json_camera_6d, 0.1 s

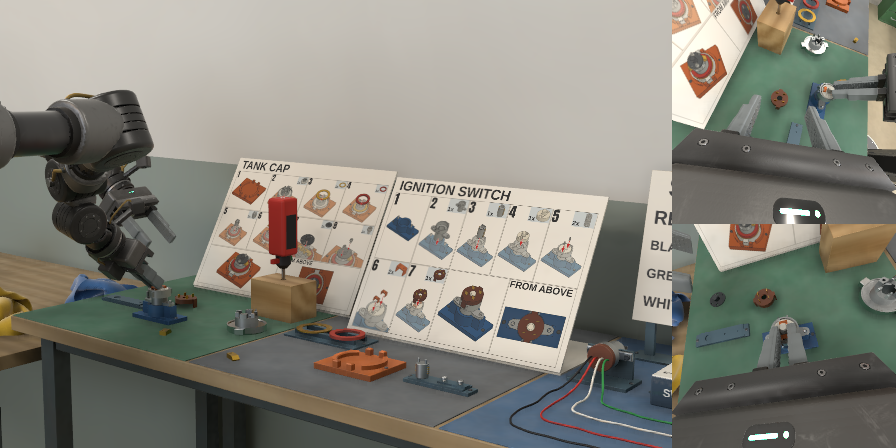R -339 106 1944, 49 54 68, 77 10 -63, 11. L -354 28 2080, 64 70 -30, -53 13 -84, 62. Base. Camera 491, 1 -99 -16
{"right": {"position": [-0.339, 0.106, 1.944], "rotation": [0.412, -0.833, 0.370, 0.769, 0.100, -0.631], "gripper": 0.011}, "left": {"position": [-0.354, 0.028, 2.080], "rotation": [0.552, -0.698, -0.455, -0.529, 0.128, -0.839], "gripper": 0.062}, "base": [0.000, 0.000, 0.000]}

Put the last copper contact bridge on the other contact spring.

{"right": {"position": [-0.339, 0.106, 1.944], "rotation": [0.412, -0.833, 0.370, 0.769, 0.100, -0.631], "gripper": 0.026}, "left": {"position": [-0.354, 0.028, 2.080], "rotation": [0.552, -0.698, -0.455, -0.529, 0.128, -0.839], "gripper": 0.062}, "base": [0.000, 0.000, 0.000]}
